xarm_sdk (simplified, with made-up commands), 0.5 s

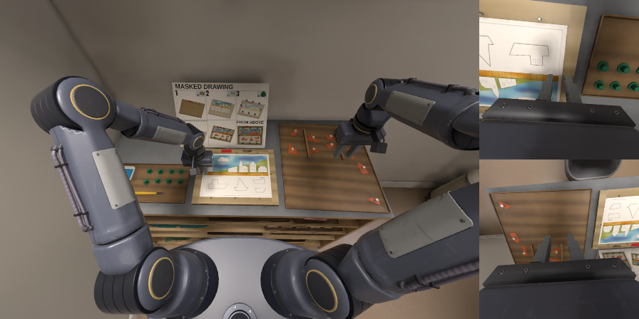R 401 -328 272, 0 0 -100, 0 100 0, 30. L 455 157 72, 0 0 -100, 2 100 0, 22. Base. Head 0 56. Camera 44 0 771, 56 0 -83, 0 -100 0
right.set_servo_cartesian([401.4, -327.9, 272.0, 179.9, -0.1, -179.9])
right.set_gripper_position(232)
left.set_servo_cartesian([455.0, 157.4, 71.7, -179.9, 0.0, 178.7])
left.set_gripper_position(168)
base.move(0.0, 0.0, 0.0)
head.move(0.0, 55.9)

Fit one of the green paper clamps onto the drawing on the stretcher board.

right.set_servo_cartesian([401.4, -327.7, 272.1, 179.9, -0.1, -179.9])
left.set_servo_cartesian([442.2, 257.0, 59.4, -180.0, 0.0, 178.7])
left.set_gripper_position(169)
base.move(-0.1, 0.2, 0.0)
head.move(0.1, 55.9)
